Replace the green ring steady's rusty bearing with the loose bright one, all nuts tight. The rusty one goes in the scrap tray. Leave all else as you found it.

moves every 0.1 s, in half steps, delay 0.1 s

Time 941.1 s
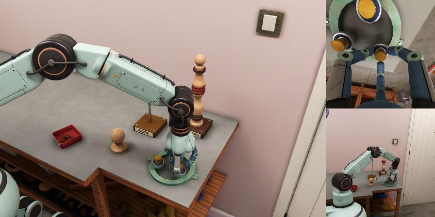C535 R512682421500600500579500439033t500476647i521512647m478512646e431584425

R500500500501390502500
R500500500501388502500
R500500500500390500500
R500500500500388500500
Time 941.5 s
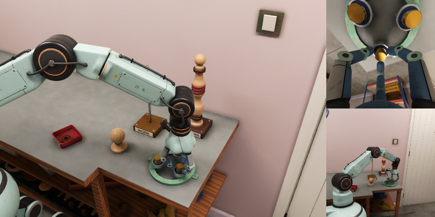C535 R512682421500600500596500529033t500476647i521512647m478512646e432584425

R500500500500388500500
R500500500500388500500
R500500500500388500500
R500500500500388500500
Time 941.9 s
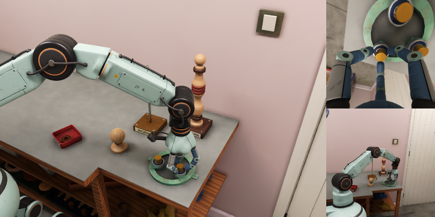C535 R512682421500600500552500586033t500476647i521512647m478512646e432584425

R500500500500388500500
R500500500500388500500
R500500500500388500500
R500500500500386500500
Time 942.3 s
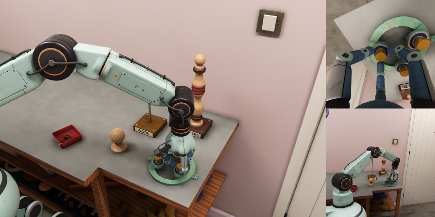C535 R511682421500600500462500593033t500476647i521512647m478512646e432584425

R500500500500388500500
R500500500500396500500
R500500500500408500500
R500500500500442500500
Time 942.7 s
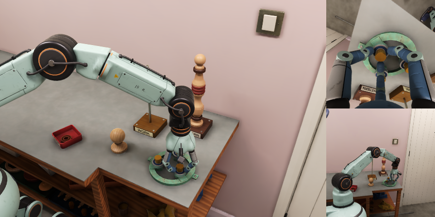C535 R512682421500600500407500537033t500476647i521512647m478512646e432584425

hold
hold
hold
hold
hold
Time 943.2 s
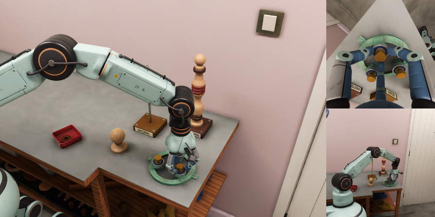C535 R512682421500600500402500521033t500476647i521512647m478512646e432584425

hold
R500502500
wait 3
Rt500506500i496498500m504498500
hold
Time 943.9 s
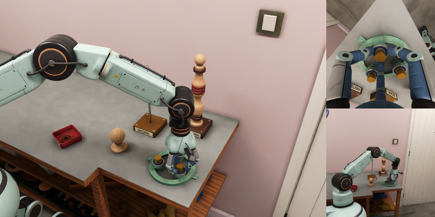C535 R512682421500600500402500521031t500477647i520512647m479512646e432585425

R500500500500502500500t500506500i496498500
Rt500506500i496497500m504498500
R500500500500502500500t500501499i496497500m504498500
R500500500500506500500t500500499i495497500m504498500
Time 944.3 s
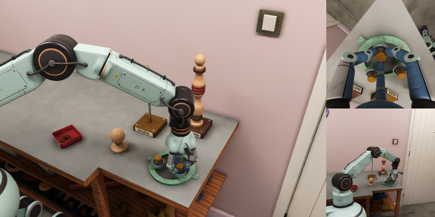C535 R512682421500600500403500522021t500482648i516509647m483510646e432585425

R498500501500520500500t500507498i495497498m504497498
R500500500500538500500t500516494i485492491m514492492
R500500500500568500500t500523489i476488484m523487485
R500500500500596500500i476488484m522486485
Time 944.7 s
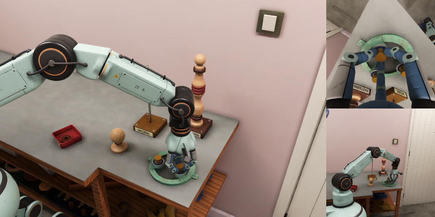C535 R512682421500600500414500550017t500484647i515508647m485510646e432584425

R498500501500610500500t500521488i476487483m522485484
R500500503500612500500t500521487i475486482m523484483
R500498503500612500500
R501498502500614500500t500521488i474487482
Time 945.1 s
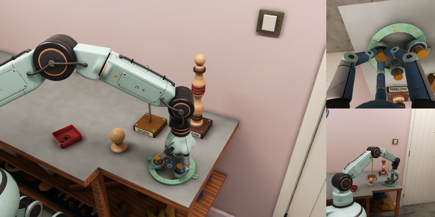C535 R511682421500600500479500598017t500484646i515507646m485510646e432584425

R501498502500612500500
R501498502500610500500
R501498502500610500500
R501498502500612500500i474488482m522483484
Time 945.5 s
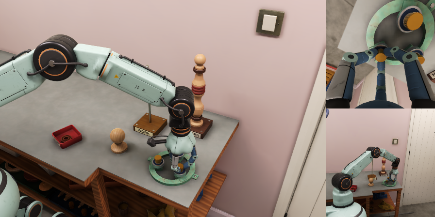C535 R511682421499600500558501581017t500484646i515506646m487511645e432585425

R501498502500612500500
R501498502499614498500i472491482m519481485
R500498503499614498500i469494482m516478485
R501498504502606499500i467499482m512476486
